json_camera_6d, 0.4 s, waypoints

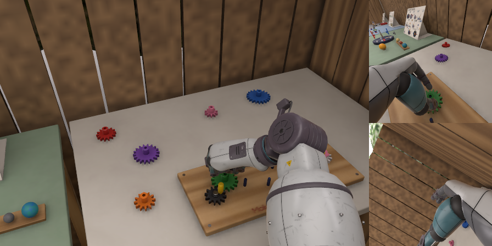R 475 -194 745, -99 -14 6, 13 -66 74, 119, tips 21 -14 152, 30 130 154, 6 130 155. L 105 118 819, 3 47 88, 100 -2 -3, 15, tips 21 -33 153, 23 -83 155, 9 -55 81. Camera 667, -2 -79 -62
{"right": {"position": [0.475, -0.194, 0.745], "rotation": [0.065, -0.737, -0.673, 0.134, -0.662, 0.738], "gripper": 0.119, "thumb": [0.021, -0.014, 0.152], "index": [0.030, 0.130, 0.154], "middle": [0.006, 0.130, 0.155]}, "left": {"position": [0.105, 0.118, 0.819], "rotation": [-0.002, -0.881, 0.473, 1.000, -0.015, -0.025], "gripper": 0.015, "thumb": [0.021, -0.033, 0.153], "index": [0.023, -0.083, 0.155], "middle": [0.009, -0.055, 0.081]}}

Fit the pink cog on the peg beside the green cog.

{"right": {"position": [0.475, -0.194, 0.745], "rotation": [0.064, -0.737, -0.672, 0.134, -0.661, 0.738], "gripper": 0.119, "thumb": [0.021, -0.013, 0.152], "index": [0.030, 0.130, 0.154], "middle": [0.006, 0.130, 0.155]}, "left": {"position": [0.097, 0.010, 0.929], "rotation": [0.089, -0.874, 0.477, 0.994, 0.045, -0.102], "gripper": 0.017, "thumb": [0.021, -0.032, 0.153], "index": [0.023, -0.085, 0.155], "middle": [0.009, -0.053, 0.091]}}
